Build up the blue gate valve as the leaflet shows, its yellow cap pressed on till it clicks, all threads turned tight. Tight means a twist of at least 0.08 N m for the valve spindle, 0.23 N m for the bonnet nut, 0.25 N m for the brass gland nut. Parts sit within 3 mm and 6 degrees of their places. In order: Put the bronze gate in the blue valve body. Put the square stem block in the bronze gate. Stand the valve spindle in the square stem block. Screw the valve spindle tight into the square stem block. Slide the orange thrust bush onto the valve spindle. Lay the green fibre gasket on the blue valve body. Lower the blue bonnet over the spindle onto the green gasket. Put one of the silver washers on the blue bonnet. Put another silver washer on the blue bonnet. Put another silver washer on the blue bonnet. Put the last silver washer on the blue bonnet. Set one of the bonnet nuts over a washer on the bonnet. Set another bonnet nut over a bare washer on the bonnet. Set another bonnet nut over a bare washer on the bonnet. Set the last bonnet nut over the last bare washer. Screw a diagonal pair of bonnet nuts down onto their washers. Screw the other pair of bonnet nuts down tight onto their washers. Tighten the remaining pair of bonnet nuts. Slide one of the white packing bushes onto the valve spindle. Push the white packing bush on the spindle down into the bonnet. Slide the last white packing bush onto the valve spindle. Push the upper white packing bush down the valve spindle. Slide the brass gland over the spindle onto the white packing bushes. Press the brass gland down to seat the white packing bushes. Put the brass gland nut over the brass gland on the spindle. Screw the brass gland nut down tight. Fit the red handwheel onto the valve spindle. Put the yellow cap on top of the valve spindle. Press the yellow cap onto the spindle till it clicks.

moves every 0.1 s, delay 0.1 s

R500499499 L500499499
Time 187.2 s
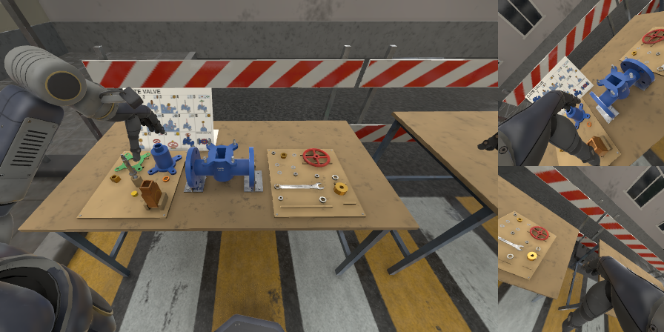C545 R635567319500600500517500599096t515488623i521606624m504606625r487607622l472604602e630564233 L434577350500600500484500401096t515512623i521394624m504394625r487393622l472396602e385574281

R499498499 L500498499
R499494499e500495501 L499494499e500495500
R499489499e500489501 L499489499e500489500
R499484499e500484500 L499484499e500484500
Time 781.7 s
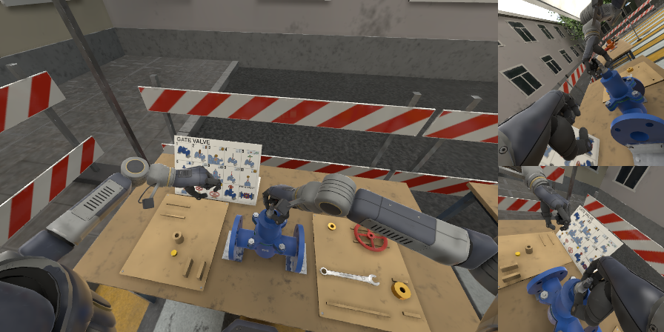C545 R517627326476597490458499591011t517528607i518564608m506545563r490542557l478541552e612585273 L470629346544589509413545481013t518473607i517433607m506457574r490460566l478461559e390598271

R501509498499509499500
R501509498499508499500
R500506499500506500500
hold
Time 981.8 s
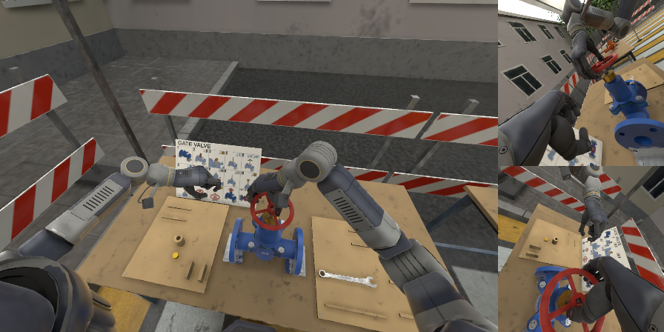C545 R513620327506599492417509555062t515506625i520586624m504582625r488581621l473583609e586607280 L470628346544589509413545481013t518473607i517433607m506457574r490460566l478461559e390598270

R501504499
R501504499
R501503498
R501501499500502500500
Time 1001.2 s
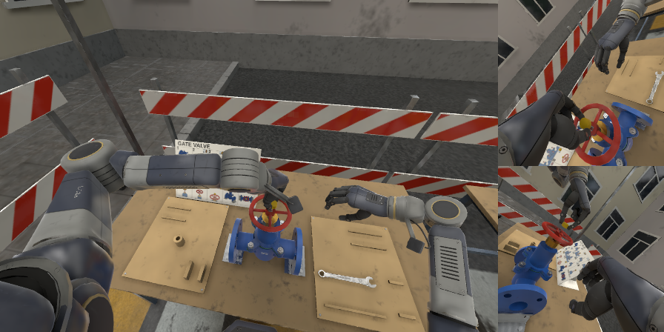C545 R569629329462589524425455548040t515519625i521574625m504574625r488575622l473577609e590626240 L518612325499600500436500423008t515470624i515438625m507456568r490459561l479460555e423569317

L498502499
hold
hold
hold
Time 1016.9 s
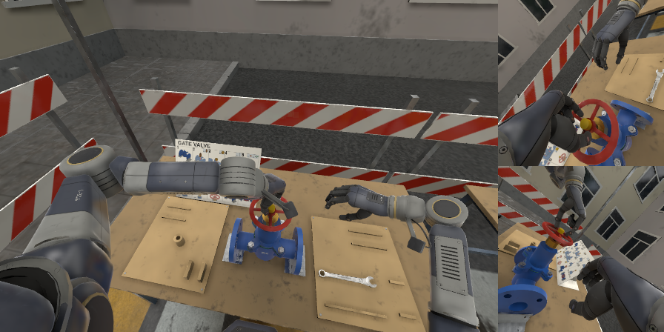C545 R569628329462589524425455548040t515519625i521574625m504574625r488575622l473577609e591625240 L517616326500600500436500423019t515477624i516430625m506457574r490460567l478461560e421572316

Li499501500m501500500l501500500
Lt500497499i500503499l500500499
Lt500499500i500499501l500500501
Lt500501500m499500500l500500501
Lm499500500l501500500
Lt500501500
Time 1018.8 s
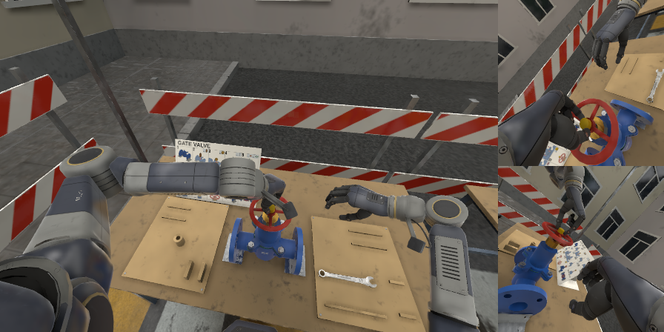C545 R569628329462589524425455548040t515519625i521574625m504574625r488575622l473577609e591625240 L517617326500600500436500423008t515470624i516438625m506456571r490460562l479461556e421572316

hold
L500498499m500500497r500499498l500499498
L499497499
L499497499
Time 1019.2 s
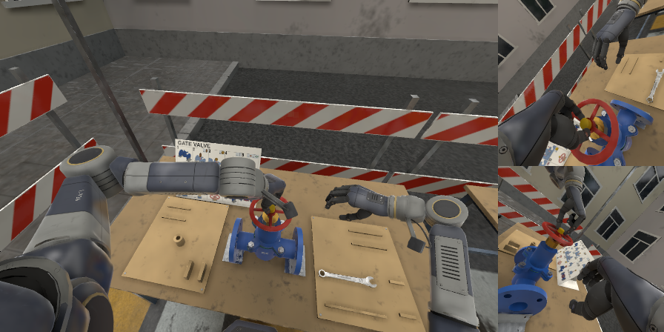C545 R569628329462589524425455548040t515519625i521574625m504574625r488575622l473577609e591625240 L517616326500600500436500423008t515470624i516438625m506456567r490459560l478459554e421572316

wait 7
Lt500497499i500503499
Lt500499500i500499500
Lt500502500i500498500
Lt500503500i500497500
Lt500504500i500496500
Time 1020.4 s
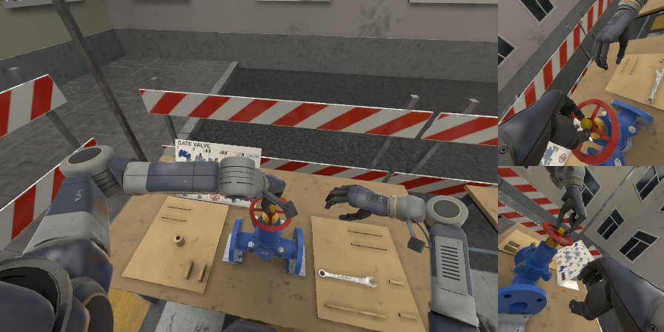C545 R569628329462589524425455548040t515519625i521574625m504574625r488575622l473577609e591625240 L517616326500600500436500423010t515471625i516436625m506456566r490459559l478459553e421572316

Lt500507500i500493500m500500502r500500502l500500501
Lt500508500i499492500m500500505r500500503l500501504
Lm500500506r500500504
Lt500503500m500500505l500500503
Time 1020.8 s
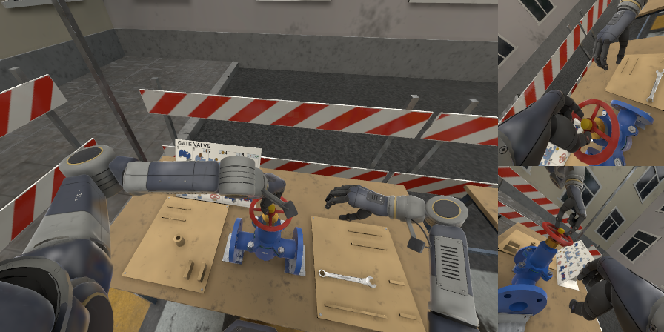C545 R569628329462589524425455548040t515519625i521574625m504574625r488575622l473577609e591625240 L517616326500600500436500423020t515478625i515429625m506457568r490459561l478459555e421572316

Li500499500m500500502r500500502l500500502
Lm500500502r500500502
hold
Lr500500502
Lr500501501l501501501
L500497498r500501501
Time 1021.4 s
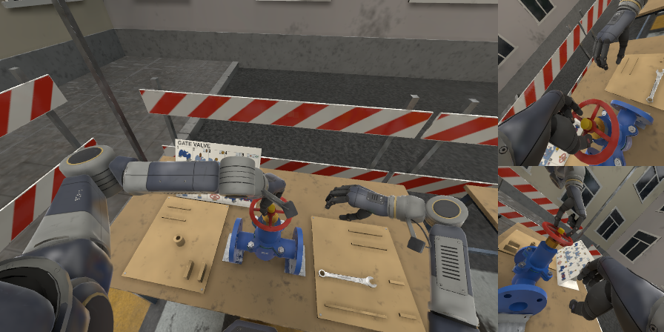C545 R569628329462589524425455548040t515519625i521574625m504574625r488575622l473577609e591625240 L517616326500600500436500423025t515481625i515426625m506457574r490459565l478460558e421572316

L500493498
L499489499
L499484499
L499486499
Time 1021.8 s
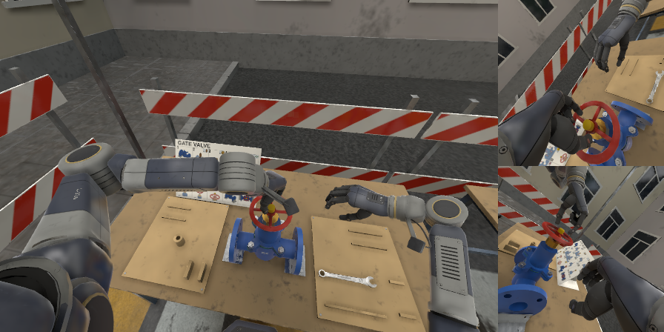C545 R569628329462589524425455548040t515519625i521574625m504574625r488575622l473577609e591625240 L517612326500600500436500423025t515481625i515425625m506457574r490460566l479461559e422570316

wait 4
L499499499
hold
hold
hold
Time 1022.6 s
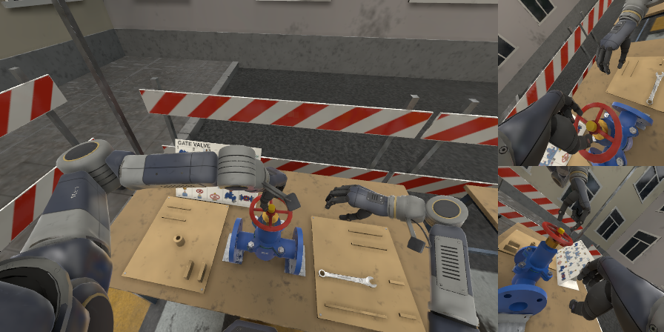C545 R569628329462589524425455548040t515519625i521574625m504574625r488575622l473577609e591625240 L517610326500600500436500423025t515481625i515425625m506457574r490460566l479461559e422569317

L490497500502503499500t500508500i500492500e486497494
L479495501504506497500t500515500i500485500
R499499499 L467494502505510495500
L457494503506513494500
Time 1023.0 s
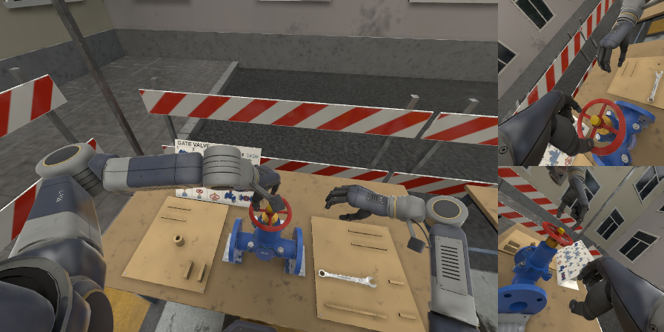C545 R569628329462589524425455548040t515519625i521574625m504574625r488575622l473577609e590625240 L511609326503600504431505428041t515491625i515415626m506457574r490460566l479461559e415568313

L451497503506515492500e438516439
L450500503506516491500e444515429
L453504503506515491500e458512430
L456508505505513492500e473514438
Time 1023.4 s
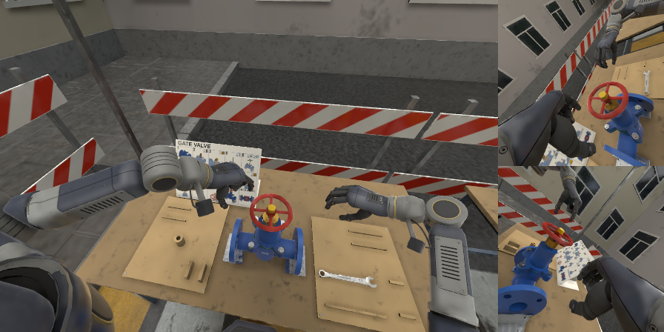C545 R569628329462589524424455548040t515519625i521574625m504574625r488575622l473577609e591625240 L491608328517598511418520446048t515496625i515411625m506457574r490460566l479461559e390575288

L456513506505513492500
L456517505505514492500
L458519504504514492500
L460522504503514492500
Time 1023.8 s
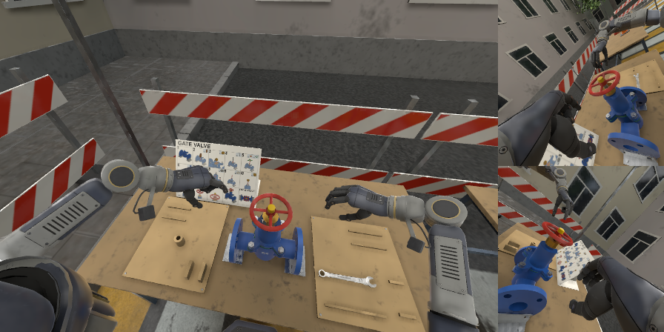C545 R569628329462589524425455548040t515519625i521574625m504574625r488575622l473577609e591625240 L472614331532594513413535465048t515496625i515411625m506457574r490460566l479461559e383587262

L467521503503512493500
L475517502502509495500e507513495
L484512501501505497500e502504500
L492506500501503499500e501501502
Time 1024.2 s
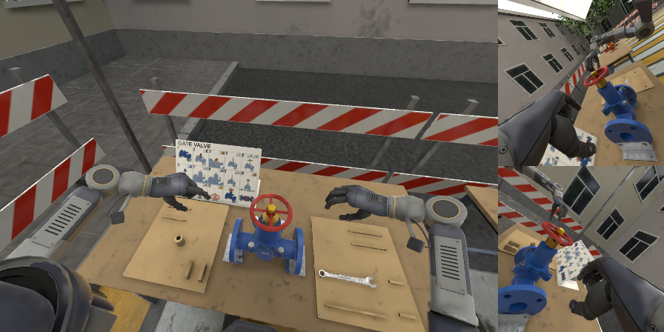C545 R569628329462589524424455548040t515519625i521574625m504574625r488575622l473577609e591625240 L459623333544589510413545480048t515496625i515411625m506457574r490460566l479461559e387599254

L497502499
hold
hold
hold
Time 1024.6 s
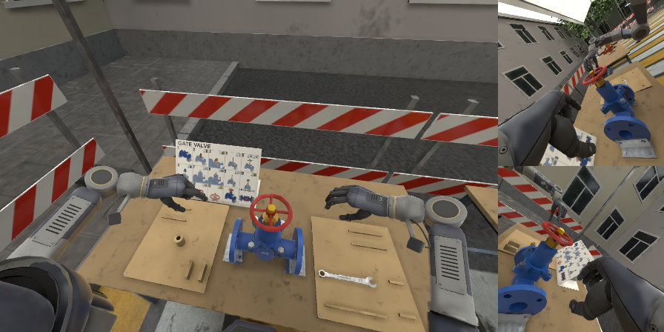C545 R569629329462589524424455548040t515519625i521574625m504574625r488575622l473577609e591625240 L457624333545589510413546482048t515496625i515411625m506457574r490460566l479461559e388600254

hold
hold
hold
hold
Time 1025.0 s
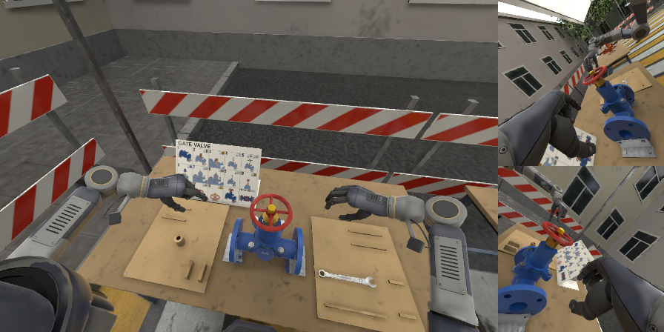C545 R569629329462589524424455548040t515519625i521574625m504574625r488575622l473577609e591625240 L457624333544589510413545482048t515496625i515411625m506457574r490460566l479461559e388600254

L501499499
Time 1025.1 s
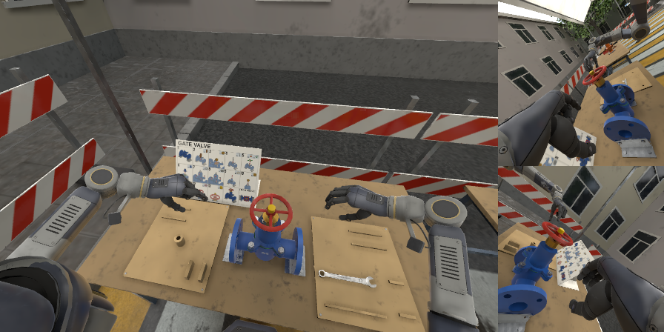C545 R569629329462589524424455548040t515519625i521574625m504574625r488575622l473577609e591625240 L457624333544589510413545482048t515496625i515411625m506457574r490460566l479461559e388600254

hold
hold
hold
hold
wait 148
done
